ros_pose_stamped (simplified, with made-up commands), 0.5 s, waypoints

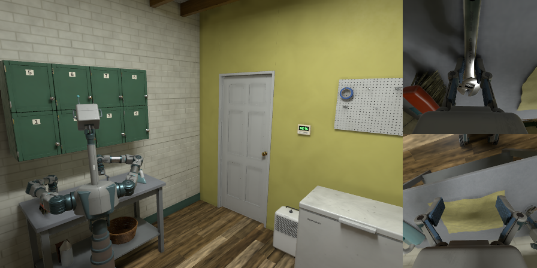R 368 -107 208, 0 0 -100, 0 100 0, 96. L 657 235 16, 0 0 -100, 0 -100 0, 22. Base. Camera -1666 288 1000, 80 -57 -19, -58 -81 0
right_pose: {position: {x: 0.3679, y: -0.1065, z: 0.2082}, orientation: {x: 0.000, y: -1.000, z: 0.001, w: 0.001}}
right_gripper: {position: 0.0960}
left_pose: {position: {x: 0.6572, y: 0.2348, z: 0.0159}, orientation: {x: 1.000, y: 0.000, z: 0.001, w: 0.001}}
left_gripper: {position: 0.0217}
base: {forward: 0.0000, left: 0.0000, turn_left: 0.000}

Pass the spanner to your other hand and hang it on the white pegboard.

right_pose: {position: {x: 0.3684, y: -0.1066, z: 0.2079}, orientation: {x: 0.000, y: -1.000, z: 0.000, w: 0.001}}
left_pose: {position: {x: 0.6573, y: 0.2341, z: 0.0397}, orientation: {x: 1.000, y: 0.000, z: 0.000, w: 0.001}}
left_gripper: {position: 0.0004}
base: {forward: 0.0000, left: 0.0001, turn_left: 0.000}
